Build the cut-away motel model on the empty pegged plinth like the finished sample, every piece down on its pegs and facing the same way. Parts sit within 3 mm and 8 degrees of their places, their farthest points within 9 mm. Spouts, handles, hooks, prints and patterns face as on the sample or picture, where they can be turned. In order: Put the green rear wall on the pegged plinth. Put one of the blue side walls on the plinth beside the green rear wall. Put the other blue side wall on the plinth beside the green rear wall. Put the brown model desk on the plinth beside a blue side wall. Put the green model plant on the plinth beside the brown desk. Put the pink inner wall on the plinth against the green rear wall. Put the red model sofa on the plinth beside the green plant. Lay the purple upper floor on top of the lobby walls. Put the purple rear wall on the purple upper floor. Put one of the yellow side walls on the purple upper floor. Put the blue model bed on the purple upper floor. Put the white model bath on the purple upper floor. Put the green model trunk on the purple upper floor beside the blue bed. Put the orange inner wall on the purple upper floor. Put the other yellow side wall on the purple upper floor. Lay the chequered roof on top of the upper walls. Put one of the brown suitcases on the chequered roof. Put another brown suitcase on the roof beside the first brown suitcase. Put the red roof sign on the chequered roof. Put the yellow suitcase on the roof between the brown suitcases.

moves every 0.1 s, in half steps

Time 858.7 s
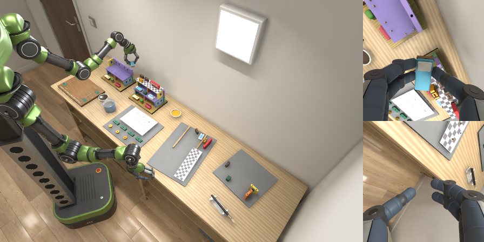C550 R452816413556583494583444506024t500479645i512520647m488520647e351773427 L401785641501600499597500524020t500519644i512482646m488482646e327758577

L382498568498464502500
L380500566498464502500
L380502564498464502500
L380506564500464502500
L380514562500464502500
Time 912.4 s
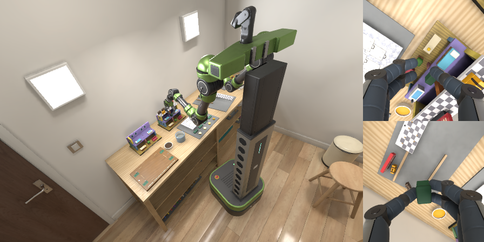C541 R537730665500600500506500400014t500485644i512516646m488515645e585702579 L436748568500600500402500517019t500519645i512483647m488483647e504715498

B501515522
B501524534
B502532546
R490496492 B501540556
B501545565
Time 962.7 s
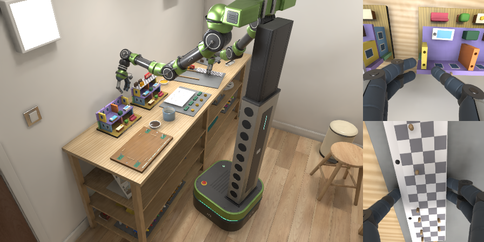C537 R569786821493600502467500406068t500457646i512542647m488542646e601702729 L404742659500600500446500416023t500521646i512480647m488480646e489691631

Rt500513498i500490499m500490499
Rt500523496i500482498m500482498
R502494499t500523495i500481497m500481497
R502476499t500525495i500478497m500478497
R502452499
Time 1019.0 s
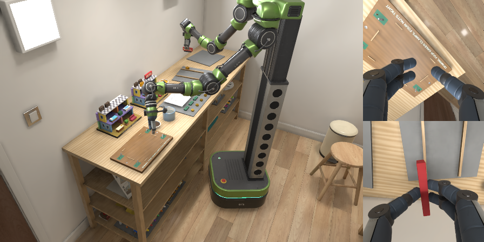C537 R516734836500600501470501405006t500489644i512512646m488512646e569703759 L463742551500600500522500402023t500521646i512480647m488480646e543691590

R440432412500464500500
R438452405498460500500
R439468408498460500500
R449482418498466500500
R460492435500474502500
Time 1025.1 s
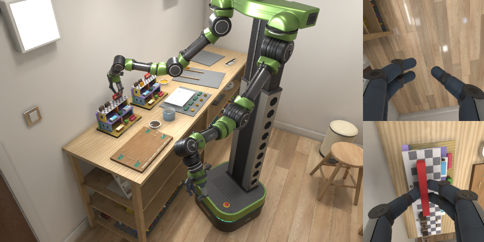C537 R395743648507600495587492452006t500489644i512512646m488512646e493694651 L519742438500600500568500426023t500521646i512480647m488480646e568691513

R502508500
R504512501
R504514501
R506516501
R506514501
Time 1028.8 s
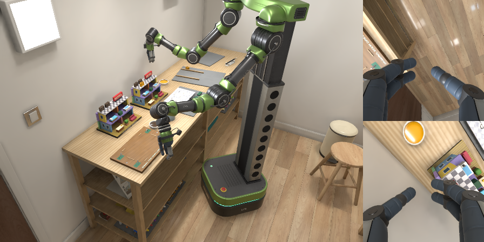C537 R447730765500600500540500408024t500479645i512520647m488519646e531703721 L482742505500600500543500410023t500521646i512480647m488480646e552692562

R503496495 B455462428
B461465436
B468471447
B476478460
B485486474
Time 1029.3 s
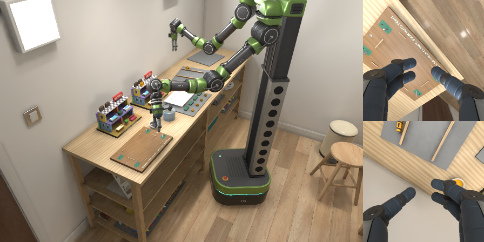C537 R490730819500600499520500402024t500479645i512520647m488519646e563702758 L470742558500600499523499403023t500521646i512480647m488480646e549691598

hold
hold
hold
hold
hold
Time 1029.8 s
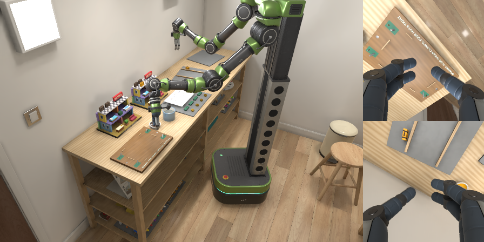C537 R492730821500600500518500402024t500479645i512520647m488519646e565702760 L468743560500600500521500402023t500521646i512480647m488480646e549691601

hold
hold
hold
hold
hold
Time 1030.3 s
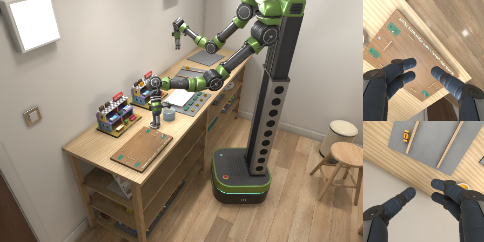C537 R494730822500600500518500402024t500479645i512520647m488519646e566702761 L469742562500600500521500402023t500521646i512480647m488480646e549691601

hold
hold
R508498502
R520498513500506500500
R535500527500514500500
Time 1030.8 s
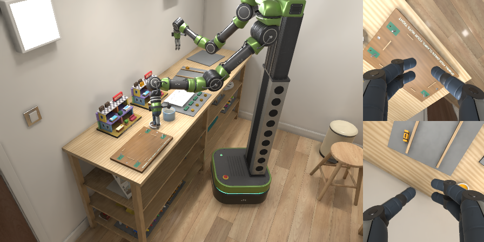C537 R494730823500600500517500402024t500479645i512520647m488519646e566703761 L469742561500600500521500402023t500521646i512480647m488480646e549691601

R557508544500524500500
R575522556500532500500
R586546561500534500500
R587570559500534500500
R575594550500530500500
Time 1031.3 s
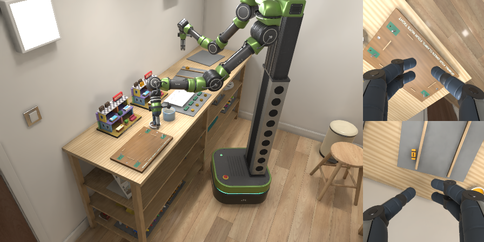C537 R507735832500600500499500400024t500479645i512520647m488519646e572705764 L469742561500600500521500402023t500521646i512480647m488480646e549691601

R558610540500524500500
R543622528502518500500
R532626520502512500500
R520624511
R515614506500504500500
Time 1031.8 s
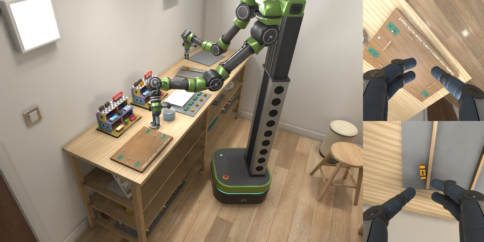C537 R517762840500600500483500401024t500479645i512520647m488519646e578708764 L469742561500600500521500402023t500521646i512480647m488480646e549691601

R508592502
R504570499
R502540499
hold
R502502499
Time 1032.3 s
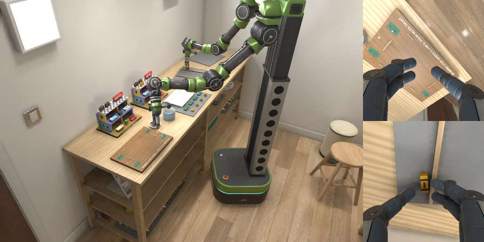C537 R518776841500600500482500402024t500479645i512520647m488519646e577707765 L469742562500600500521500402023t500521646i512480647m488480646e549691601

hold
hold
R501506496
R501518496
R501530496
R502534499
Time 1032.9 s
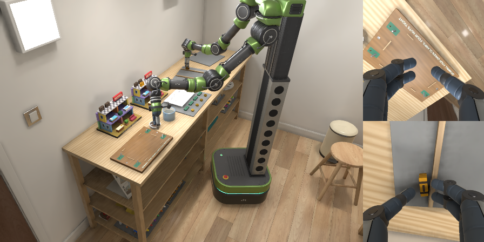C537 R518780840500600500482500402024t500479645i512520647m488519646e577707765 L469742561500600500521500402023t500521646i512480647m488480646e549691601

R502530499
R502520499
R502510499
R502502499502500500500
hold
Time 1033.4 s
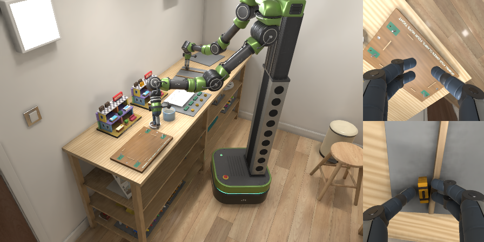C537 R518784840500600500482500402024t500479645i512520647m488519646e576706765 L469742561500600500521500402023t500521646i512480647m488480646e549691601

hold
hold
Rt500505500i500494500m500496501
hold
Rt500505500i500494499m500496500
Rt500505500i500495500m500494500
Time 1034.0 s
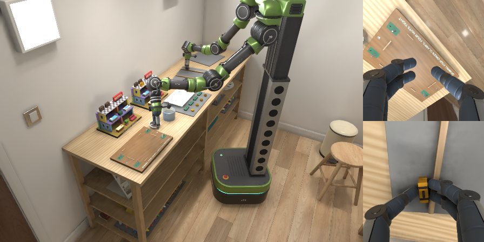C537 R518784840500600500482500402015t500484646i512515647m488516647e576707765 L469742561500600500521500402023t500521646i512480647m488480646e549691601

Rt500504499i500496499m500496499
Rt500513494i500489496m500489496
Rt500521489i500483492m500483492
Rt500519490m500484493
R502488499t500518492
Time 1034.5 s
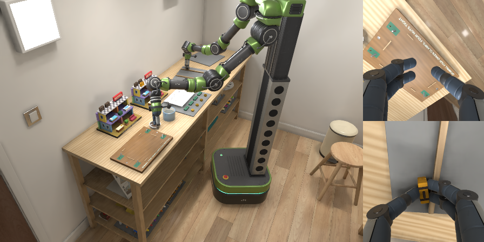C537 R518784840500600500482500402008t500488644i512513646m488513646e576707765 L469742561500600500521500402023t500521646i512480647m488480646e549691601

R502468499i500483493m500484493
R500440498t500518492
R500414498
R499392496500498500500
R496378491500496500500
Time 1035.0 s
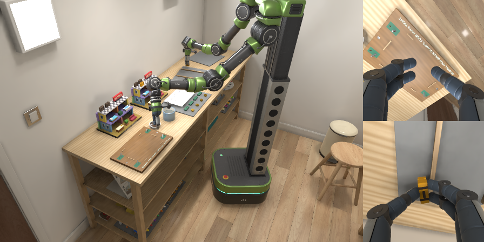C537 R518771840500600501482501402008t500487644i512513646m488513646e578708763 L469742561500600500521500402023t500521646i512480647m488480646e549691601

R491370486500494500500
R484370480498492500500
R478372472498488500500t500517492
R470376462498484500500
R462382452500480500500
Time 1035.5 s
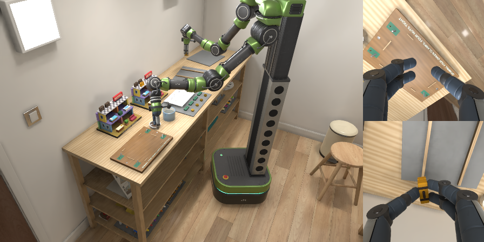C537 R514744836500600500489500401008t500487644i512512646m488513646e576708763 L469742561500600500521500402023t500521646i512480647m488480646e549691601

R452392440500474500500
R443408427500468500500
R436426415500464500500
R431446410498462500500
R431464410498462500500
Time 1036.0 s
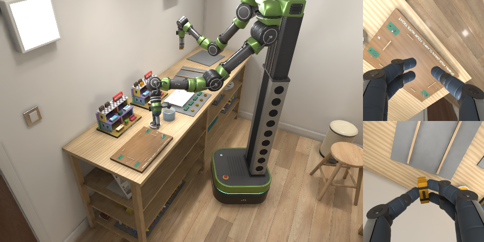C537 R502726821500600501512501401008t500487644i512512646m488513646e570706759 L469742561500600500521500402023t500521646i512480647m488480646e549691601

R440480420498466500500
R453492436500472500500
R469496456500482500500
R485498476
hold
